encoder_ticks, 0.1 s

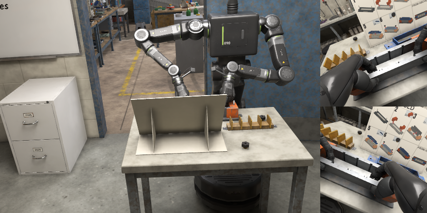R joints 44 87 -89 128 13 -26 92, 310 -283 59, 0 34 -94, 100 1 0, 9, tips 15 33 124, 24 57 126, 4 57 125, -10 43 56, -22 42 51. L joints 37 10 -83 114 0 -89 97, 307 -117 58, 0 -34 -94, -100 -2 0, 9, tips 15 -35 124, 24 -58 126, 6 -59 125, -10 -43 56, -22 -42 51. Torso joints 375. Base. Camera 1897 -344 765, -91 -6 -40, -4 100 -7
2544,3034,1036,3510,2191,1751,3095,9,15,33,124,24,57,126,4,57,125,-10,43,56,-22,42,51,2463,2161,1098,3341,2053,1041,3148,9,15,-35,124,24,-58,126,6,-59,125,-10,-43,56,-22,-42,51,375,0,0,2048

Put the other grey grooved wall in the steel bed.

2543,3035,1035,3507,2193,1755,3091,0,15,33,123,23,57,126,4,58,125,-10,43,56,-21,41,52,2463,2161,1099,3342,2054,1040,3148,0,16,-35,124,23,-58,126,7,-59,125,-10,-43,56,-21,-41,52,375,0,0,2048
